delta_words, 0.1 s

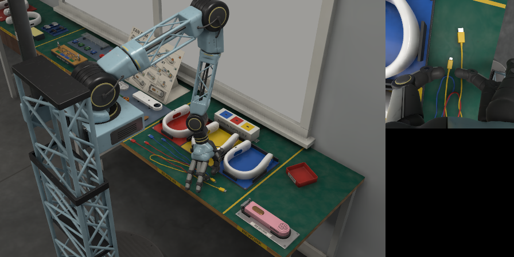R 87 1475 1517, 23 94 -25, -62 -6 -78, 20, tips 0 -23 158, 30 124 157, 0 21 160, -30 124 157. Base. Camera 1489, 0 62 78, 100 0 0

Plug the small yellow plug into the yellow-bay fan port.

R down 5 open 1t500500500i500500500m500500500r500500500 B500500500
